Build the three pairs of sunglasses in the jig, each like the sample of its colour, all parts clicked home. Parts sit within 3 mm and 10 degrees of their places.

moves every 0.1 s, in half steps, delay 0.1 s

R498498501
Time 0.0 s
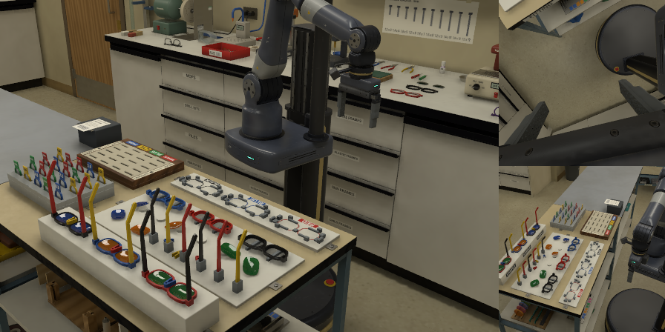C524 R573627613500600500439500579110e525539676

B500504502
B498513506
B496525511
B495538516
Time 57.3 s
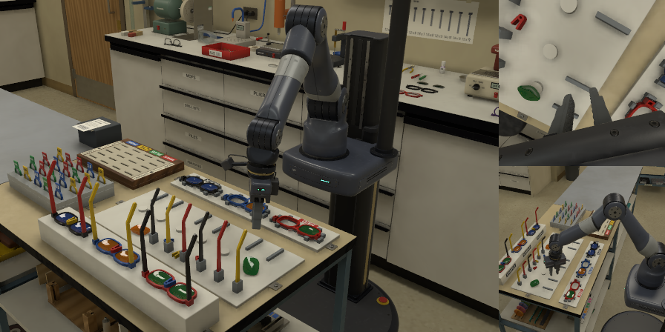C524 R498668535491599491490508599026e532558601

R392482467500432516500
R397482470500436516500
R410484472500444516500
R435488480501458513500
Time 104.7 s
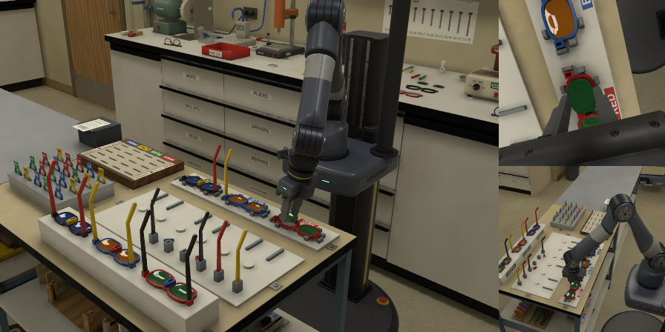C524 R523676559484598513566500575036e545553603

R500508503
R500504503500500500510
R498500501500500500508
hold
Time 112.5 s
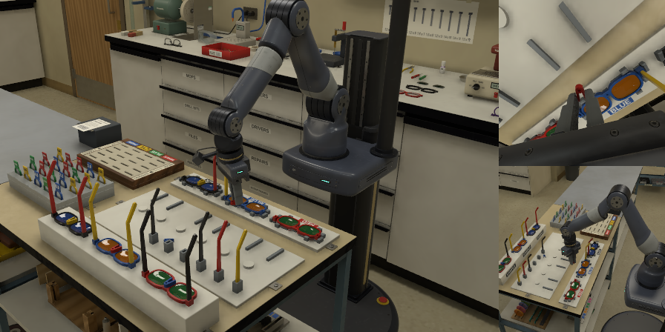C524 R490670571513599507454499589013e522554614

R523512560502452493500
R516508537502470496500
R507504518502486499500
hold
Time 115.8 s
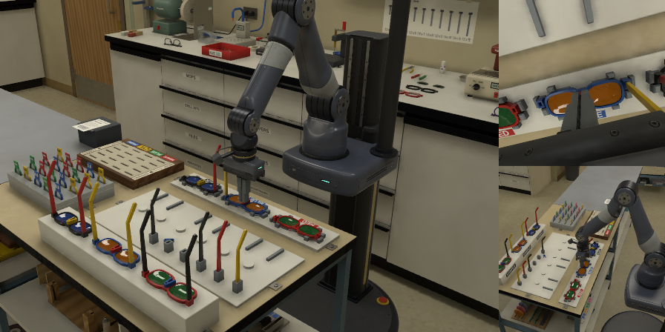C524 R493676582500600499422500563002e525549620

hold
R501516502
R501526502
R501532502
R501532502
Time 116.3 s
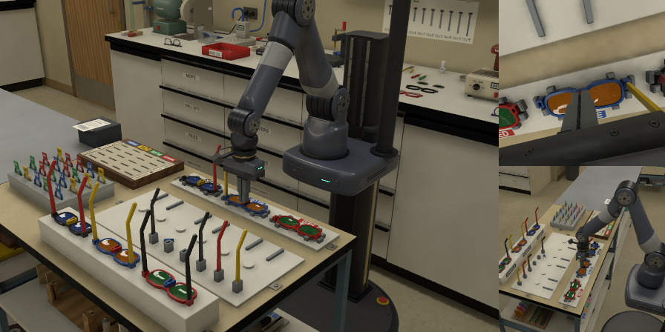C524 R493676582500600499422500563002e525549619

R501524502
R501514502
R501512502
hold
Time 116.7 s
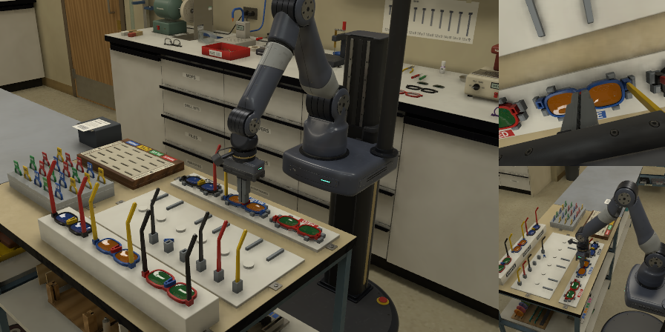C524 R493676582500600499422500563002e525549619

hold
R501492502
R496474495500502500523
R472472471500518503500
R447484445501536507500
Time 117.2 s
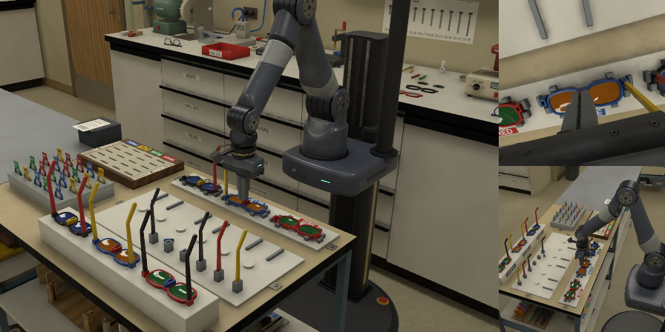C524 R492673581499600499424500565002e526548620

R429496427501546510500
R422502419498550513500
R421504418495552512500
R421504418495554512500
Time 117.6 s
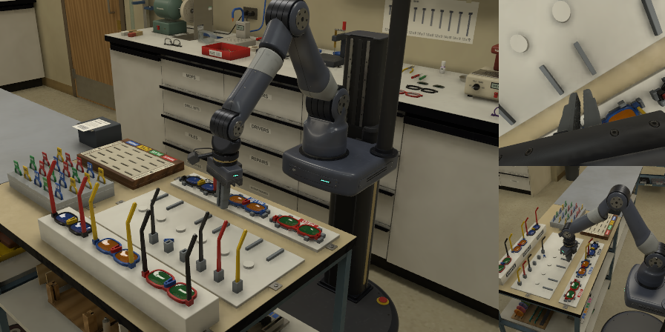C524 R476672564492600501451496587013e521555613

R421502418495552512500
R422502416492552512500
R428502423492548512500
R434502433494542511500
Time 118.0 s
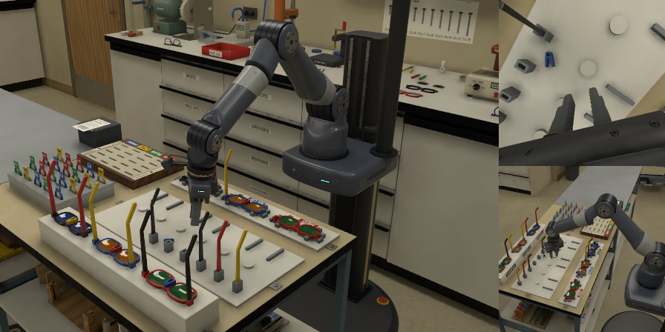C524 R459673546484599501489497599025e514567602

R451502450494532508500
R469500471494520505500
R487498488497510503500
R496498498
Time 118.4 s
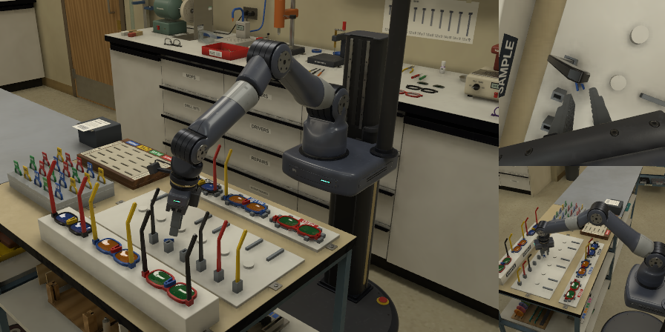C524 R450673536480598501510501600025e509579595

hold
hold
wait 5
R498512504498500501500
R495526504
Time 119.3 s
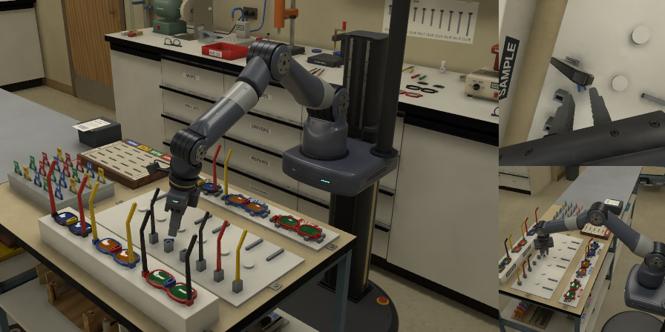C524 R450674536479598501510501599025e509579595

R494532502500500503500
R494526502
R497516503
R497506503
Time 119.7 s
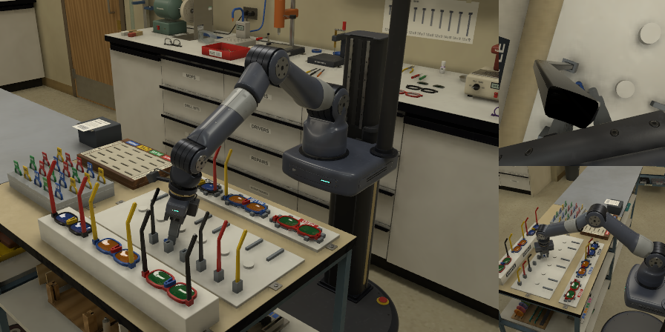C524 R448680537478598501510501599025e508582594

hold
hold
R501498502500500500484
hold
hold
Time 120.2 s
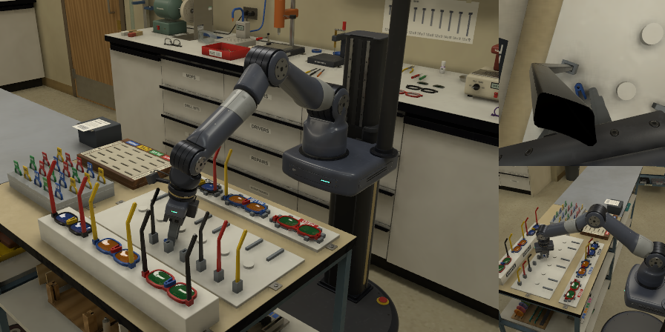C524 R448681537478598501510501599022e508583594

hold
hold
R500500503500500500496
R500500503500500500504
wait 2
R508486503
R521474506499496498500
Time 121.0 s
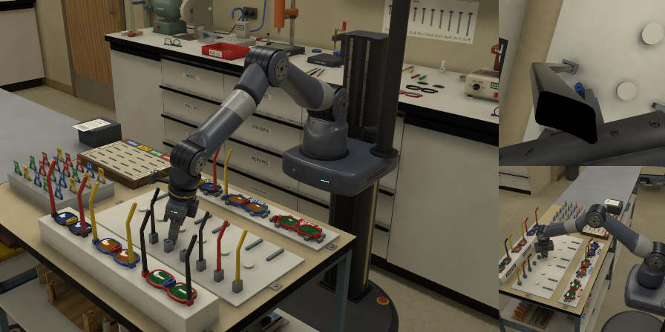C524 R448680537478598501510501599013e508583594

R555472511499482498500
R589482521500470497500
R612486525500464497500
R619492527500462497500
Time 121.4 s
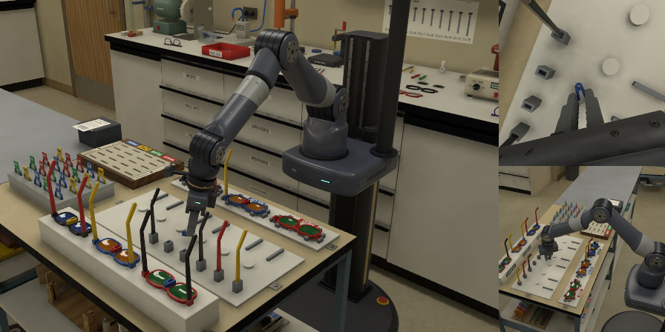C524 R462676539479598498494501600013e514572597

R621494527500462497500
R619494527499462498500
R620494528499460498500
R624492530499460498500
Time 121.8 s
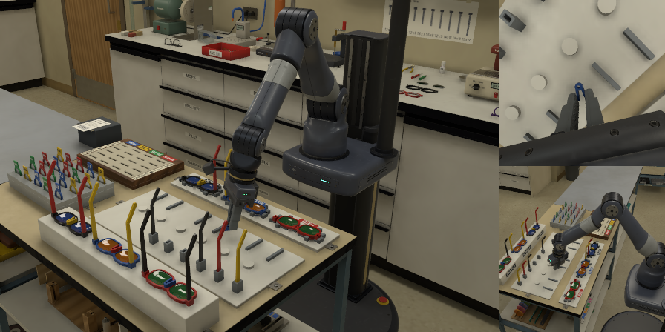C524 R489675545481598491466502594013e527559602

R621492530499460498500
R617494528498460501500
R616494527498462501500
R603494524498466501500
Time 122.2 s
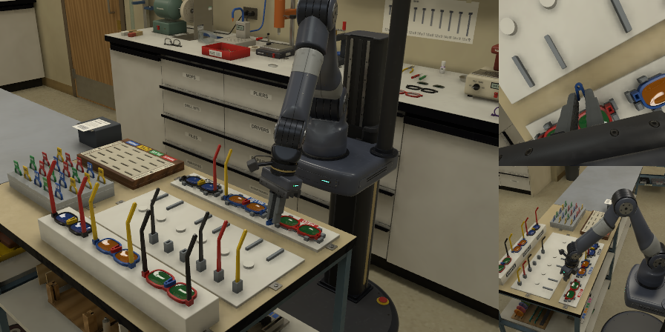C524 R515674551484598485439502579013e540550608

R577496518500474500500
R546496510499484498500
R521498506
R505500503500498500500
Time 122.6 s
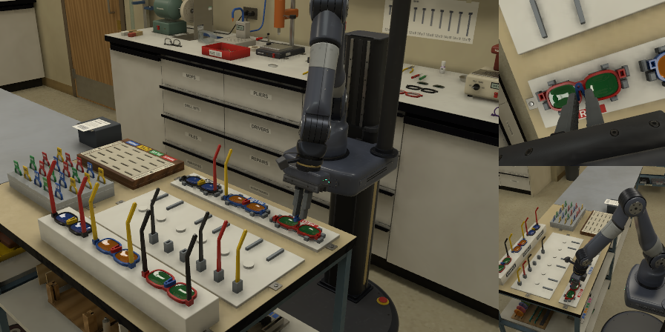C524 R530673554487597482426503568013e548547612

hold
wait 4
R498498501
hold
hold
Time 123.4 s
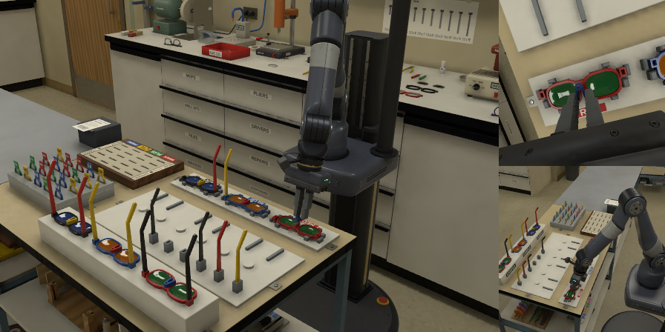C524 R530673554486597482426502568013e548547612

R497508503
R497516503
R498518501503500500500
R498514501
R498508501500500500500
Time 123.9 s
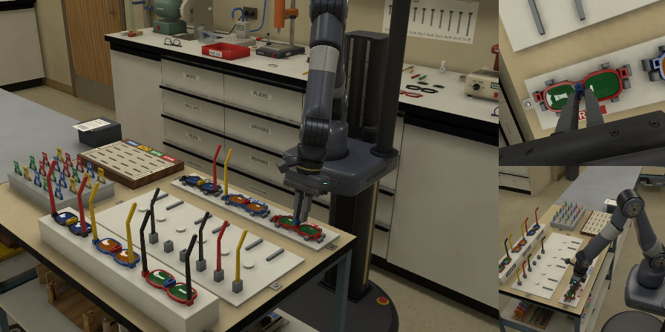C524 R530676554486598483426502568013e548548610

R500506503500502500510
R500504503500502500508
hold
hold
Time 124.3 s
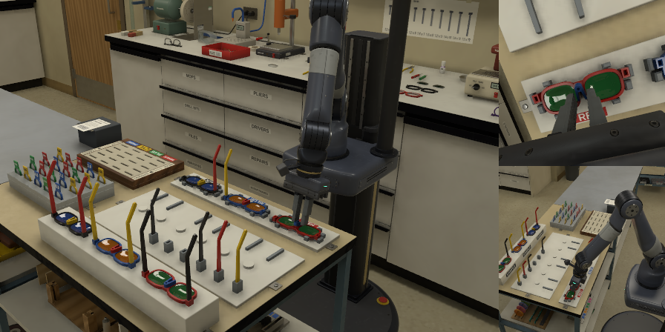C524 R530677554486598483427501568021e547549608

R498496501
R498488501
R498482501502500499500
R495484497509500492500
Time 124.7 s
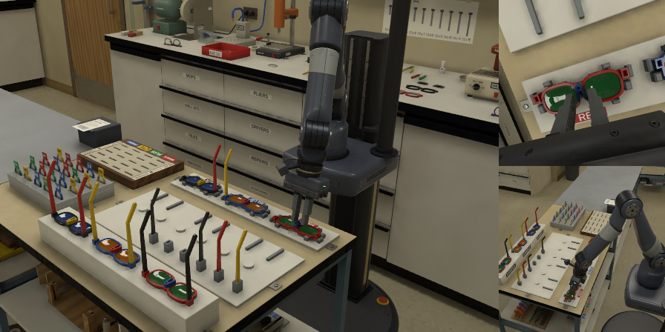C524 R529676554486598483427501568021e548548609

R489490491517500486486
R485494486521500482500
R488498489521500482500
R493504492514498488500
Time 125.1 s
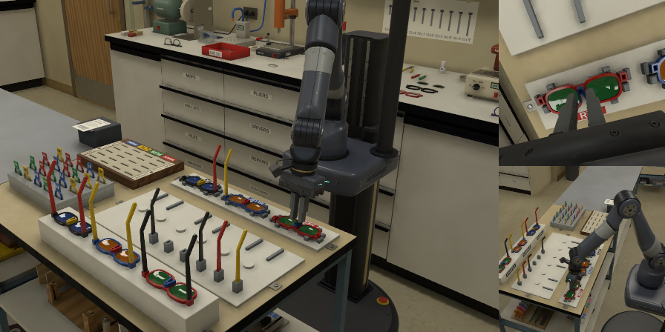C524 R527674552495600494427501568011e545550607

R499510498
R500512503
R500508503
R498504501
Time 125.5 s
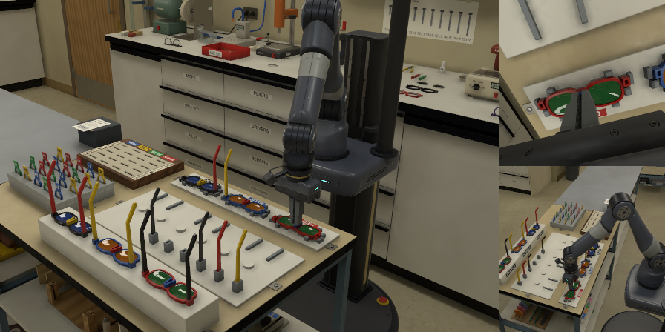C524 R527676551500600500426500568004e542553604

hold
hold
R498516501
R500526503
R500532503
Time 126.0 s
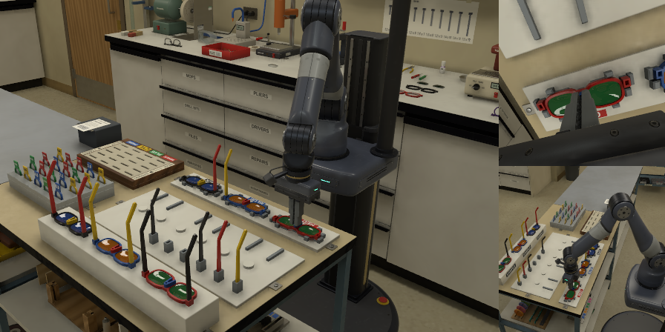C524 R527676551500600500426500568004e542553603

hold
R500524503
R500514503
R500512503
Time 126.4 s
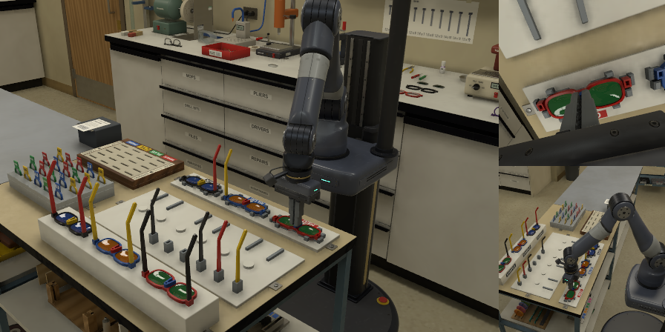C524 R527676551500600499426501568004e542553603

hold
hold
R498492501
R496472495498500501522
R480464465495500504500
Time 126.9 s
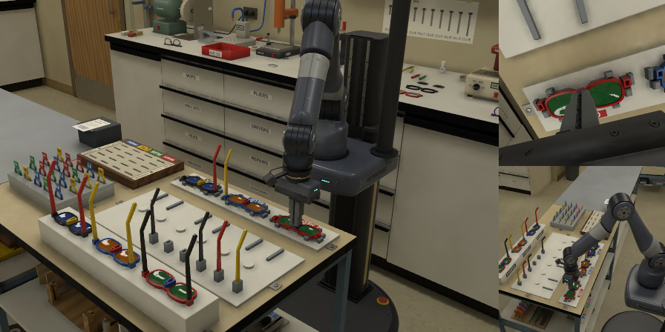C524 R527676551500600500426500568004e542553604

R462470432494500505500
R448478410492500507500
R443482401491500508500
R443484401489500509500
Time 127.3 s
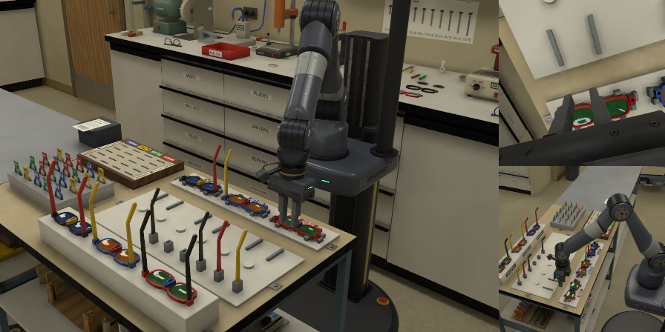C524 R520669538497600496426500568026e541555601

R445484400489500509500
R443482398489500509500
R445482400489500509500
R448482407489500509500
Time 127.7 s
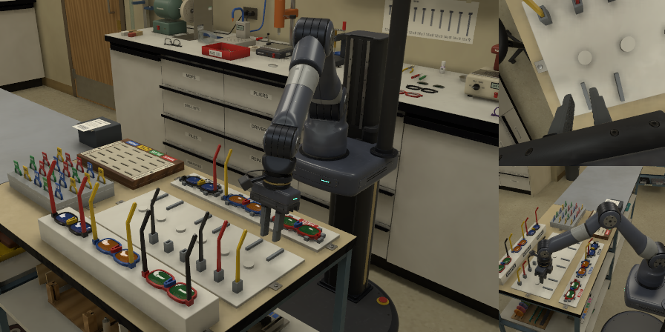C524 R507666515490599489426500568026e536566591

R451484416491500508500
R465488441494498505500
R479492463495498504500
R491494484
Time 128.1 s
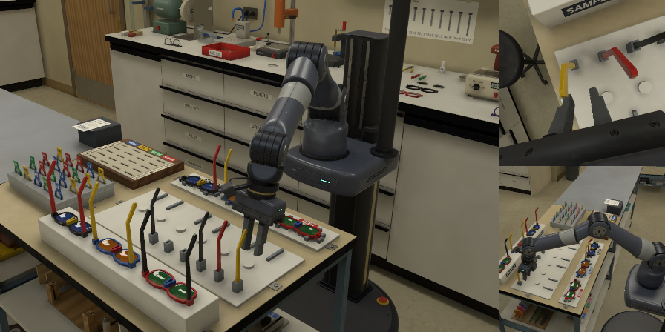C524 R497663497485598484426500567026e532579583

R497496497
hold
hold
hold
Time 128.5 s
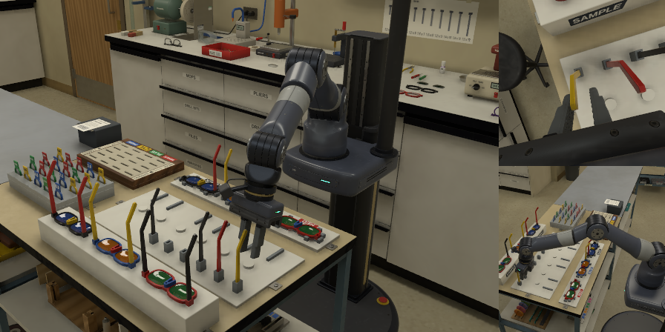C524 R496662495484597483426500567026e532581582

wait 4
R489502491
R478506477498502501500
R474508473
R479504479
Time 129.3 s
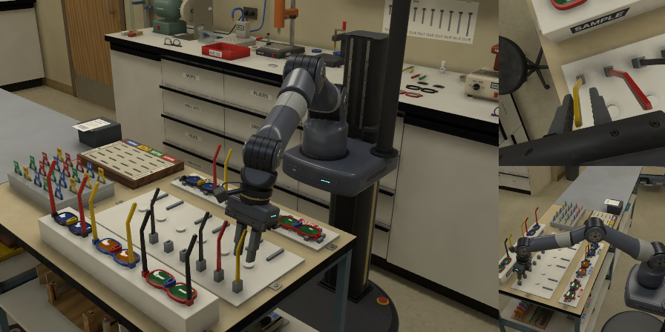C524 R493663491484597482426500568026e531585580

R487502488
R493500495
R497498500
hold
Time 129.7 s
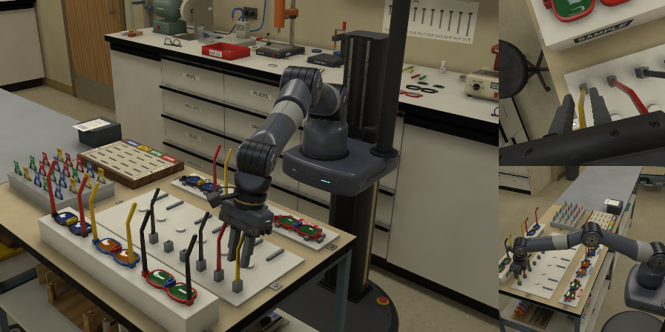C524 R490664488484597482426500568026e529591577

hold
R501498502500500500474
hold
hold
hold
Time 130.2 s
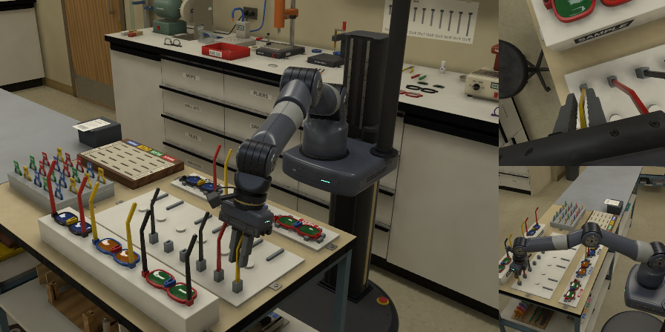C524 R490664488484597482426500568012e529592577

R500498503
hold
R500496503
R500486503
R500472503
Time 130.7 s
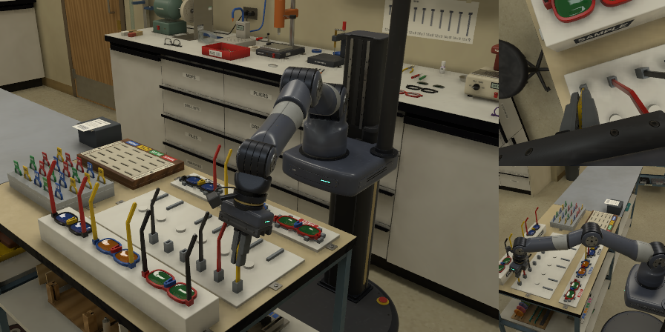C524 R490664488484597482426500568004e529592577

R501462504
R501456504
R502460509
R504468520
